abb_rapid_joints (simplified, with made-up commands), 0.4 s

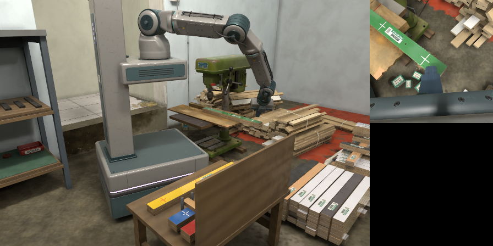R joints 49 90 34 76 1 29 -106, 601 -119 377, 25 55 -80, 88 -48 -6, 0. Torso joints 312. Base. Camera -356 -1255 831, 39 86 -33, 91 -42 -1
MoveAbsJ [48.9,90.3,34.2,75.8,1.0,28.6,-105.7], v10, fine, tool0;
g_MoveTo 0.0;
Set_torso [311.5];
Set_base [0.0,0.0,0.0];

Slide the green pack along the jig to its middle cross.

MoveAbsJ [46.2,95.2,30.9,67.7,1.7,25.4,-101.8], v200, fine, tool0;
